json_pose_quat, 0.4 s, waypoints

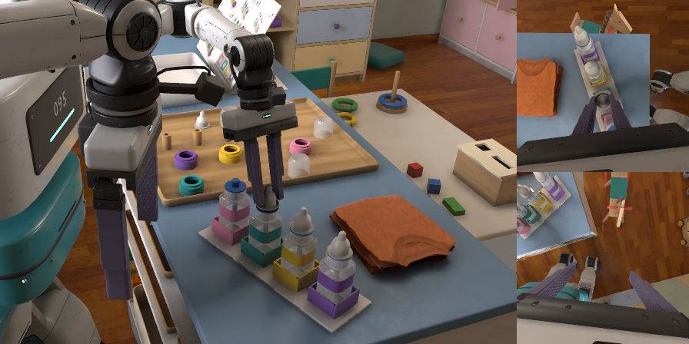R 301 -219 323, 0 0 -100, 0 -100 0, 128. L 446 177 146, 17 -23 -96, -81 -58 0, 30. Base. Camera 452 -757 760, -2 85 -52, 100 6 5
{"right": {"position": [0.301, -0.219, 0.323], "rotation": [0.000, -1.000, 0.000, 0.000], "gripper": 0.128}, "left": {"position": [0.446, 0.177, 0.146], "rotation": [0.066, 0.880, -0.451, 0.130], "gripper": 0.030}, "base": [0.000, 0.000, 0.000]}

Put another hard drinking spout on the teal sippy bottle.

{"left": {"position": [0.446, 0.177, 0.142], "rotation": [0.066, 0.880, -0.451, 0.131], "gripper": 0.044}}
